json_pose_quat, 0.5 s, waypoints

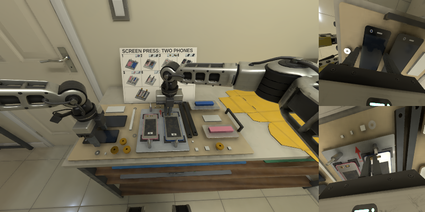R 491 -54 858, 0 0 -100, 0 -100 0, 7. L 380 233 847, 0 0 -100, 100 1 0, 69. Base. Camera 124 -2 1229, 75 -2 -66, -3 -100 0
{"right": {"position": [0.491, -0.054, 0.858], "rotation": [0.001, -1.000, -0.002, -0.001], "gripper": 0.007}, "left": {"position": [0.380, 0.233, 0.847], "rotation": [0.001, 0.704, 0.710, 0.001], "gripper": 0.069}, "base": [0.000, 0.000, 0.000]}

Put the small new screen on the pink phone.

{"right": {"position": [0.491, -0.054, 0.868], "gripper": 0.013}, "left": {"position": [0.379, 0.233, 0.858], "gripper": 0.059}}
